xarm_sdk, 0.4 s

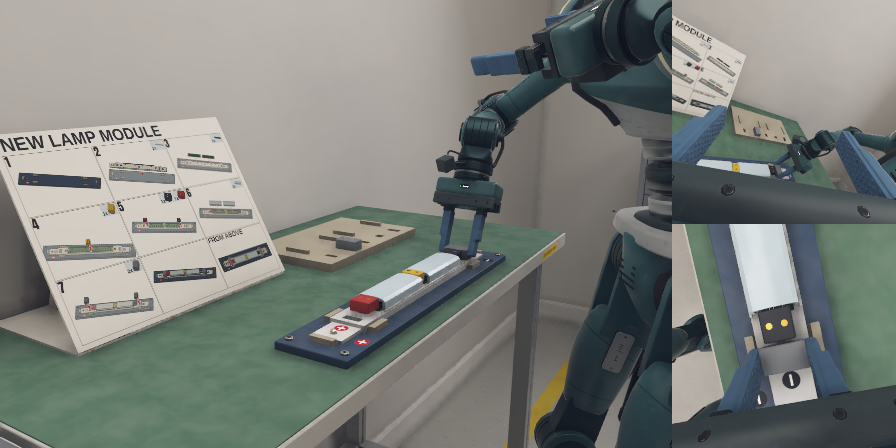R 313 -95 890, 19 30 -93, 86 -51 1, 43. L 310 283 1226, 53 -84 -7, -77 -51 38, 110. Base. Camera 484 1054 1197, 4 -97 -23, -100 -4 0
right.set_servo_cartesian([313.4, -95.3, 890.3, 179.6, -20.9, 59.6])
right.set_gripper_position(331)
left.set_servo_cartesian([310.3, 283.2, 1226.3, 100.4, -67.3, 22.5])
left.set_gripper_position(850)
base.move(0.0, 0.0, 0.0)

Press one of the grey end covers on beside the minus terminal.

right.set_servo_cartesian([313.4, -95.4, 889.3, 179.6, -20.8, 59.6])
right.set_gripper_position(416)
left.set_servo_cartesian([310.9, 283.6, 1225.8, 100.4, -67.3, 22.5])
base.move(0.1, 0.2, 0.0)
